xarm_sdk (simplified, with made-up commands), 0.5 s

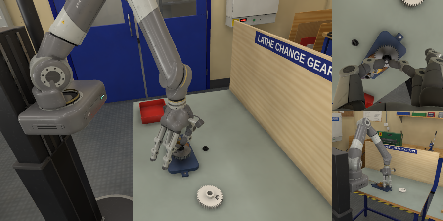R 470 -7 81, 0 0 -100, -63 -78 0, 9, tips 0 -19 158, 30 105 172, 0 13 160, -30 105 171. Base. Camera 544 -642 619, -15 85 -51, 99 12 -9
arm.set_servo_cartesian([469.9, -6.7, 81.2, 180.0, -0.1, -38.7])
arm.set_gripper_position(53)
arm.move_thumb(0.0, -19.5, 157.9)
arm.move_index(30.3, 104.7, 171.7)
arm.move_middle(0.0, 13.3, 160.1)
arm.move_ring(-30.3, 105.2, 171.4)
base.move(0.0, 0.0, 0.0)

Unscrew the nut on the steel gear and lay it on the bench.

arm.set_servo_cartesian([473.5, -6.0, 80.3, 179.9, 0.1, 28.9])
arm.set_gripper_position(0)
arm.move_thumb(0.0, -15.5, 156.1)
arm.move_index(30.3, 96.6, 175.9)
arm.move_middle(0.0, 4.1, 156.1)
arm.move_ring(-30.3, 97.0, 175.2)
